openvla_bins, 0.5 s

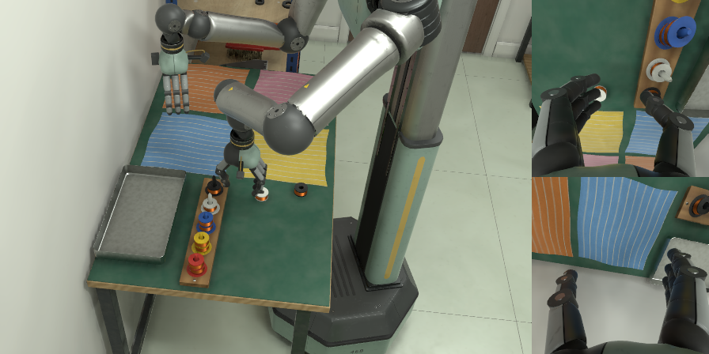R -251 -238 1761, -4 70 71, 17 71 -69, 126, tips 0 -75 145, 23 74 147, 0 74 147, -23 74 147. L -64 17 1653, -4 70 71, -99 -10 4, 59, tips 0 39 145, 23 -37 146, 0 -37 147, -23 -37 147. Base. Camera 1294, 4 -70 -71

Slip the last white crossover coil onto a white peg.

128 128 128 128 128 128 255 128 128 128 128 128 128 128 128 128 128 128 128 167 127 177 128 128 128 117 128 128 128 128 128 128 128 128 128 128 128 128 128 128 128
